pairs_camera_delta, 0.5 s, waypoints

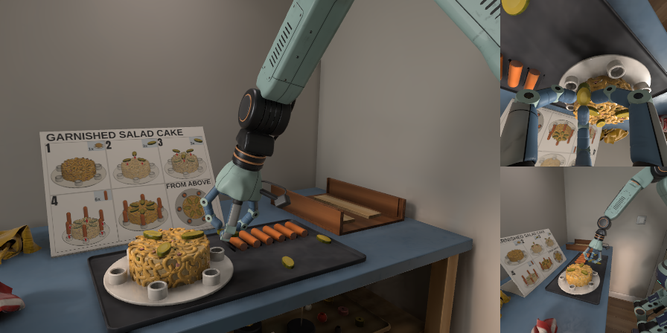R -53 130 724, -31 90 31, -78 -5 -62, 20, tips 0 -20 132, 17 11 133, -13 7 131. Base. Camera 352, 1 -98 -19

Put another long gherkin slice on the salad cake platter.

position x=-72 y=+0 z=-32 rotation rx=-0.5 ry=+1.4 rz=+0.4 grip=-4 thumb thumb_x=+0 thumb_y=+3 thumb_z=-1 index index_x=-2 index_y=-3 index_z=-1 middle middle_x=+0 middle_y=+0 middle_z=+0
